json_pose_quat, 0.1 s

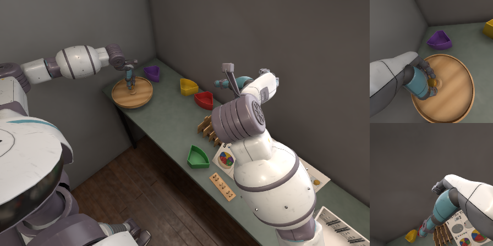R 610 -46 586, 41 74 -54, 88 -48 1, 119, tips 21 -14 152, 30 130 154, 6 130 154. L 551 629 122, -22 -22 -95, -63 -71 31, 26, tips 22 -33 153, 34 -79 154, 8 -79 154. Base. Camera 173 -271 1024, 39 42 -82, 73 -68 -1
{"right": {"position": [0.610, -0.046, 0.586], "rotation": [0.241, -0.753, -0.451, -0.414], "gripper": 0.119, "thumb": [0.021, -0.014, 0.152], "index": [0.030, 0.130, 0.154], "middle": [0.006, 0.130, 0.154]}, "left": {"position": [0.551, 0.629, 0.122], "rotation": [0.143, 0.923, -0.352, -0.064], "gripper": 0.026, "thumb": [0.022, -0.033, 0.153], "index": [0.034, -0.079, 0.154], "middle": [0.008, -0.079, 0.154]}, "base": [0.000, 0.000, 0.000]}

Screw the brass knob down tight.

{"right": {"position": [0.610, -0.045, 0.586], "middle": [0.006, 0.130, 0.155]}, "left": {"rotation": [0.131, 0.831, -0.533, -0.084], "gripper": 0.011, "thumb": [0.022, -0.043, 0.151], "index": [0.033, -0.073, 0.153], "middle": [0.009, -0.075, 0.153]}}
